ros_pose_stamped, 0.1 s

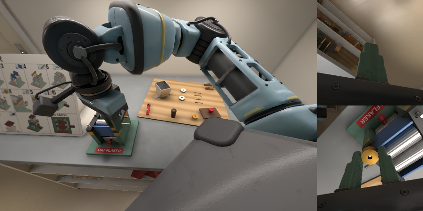R 417 -81 131, 0 -1 -100, 95 30 0, 24. L 374 362 247, 0 0 -100, 26 97 0, 0. Base. Head -42 44. Camera 191 -55 387, 54 -48 -69, -67 -75 0
right_pose: {position: {x: 0.4170, y: -0.0814, z: 0.1313}, orientation: {x: 0.592, y: 0.806, z: -0.001, w: 0.003}}
right_gripper: {position: 0.0243}
left_pose: {position: {x: 0.3743, y: 0.3620, z: 0.2475}, orientation: {x: -0.131, y: -0.991, z: 0.001, w: 0.001}}
left_gripper: {position: 0.0000}
base: {forward: 0.0000, left: 0.0000, turn_left: 0.000}
head: {pan: -0.730, tilt: 0.767}

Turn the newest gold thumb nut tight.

right_pose: {position: {x: 0.4173, y: -0.0814, z: 0.1314}, orientation: {x: 0.738, y: 0.675, z: 0.000, w: 0.003}}
right_gripper: {position: 0.0001}
left_pose: {position: {x: 0.3744, y: 0.3621, z: 0.2475}, orientation: {x: -0.131, y: -0.991, z: 0.001, w: 0.001}}
left_gripper: {position: 0.0002}
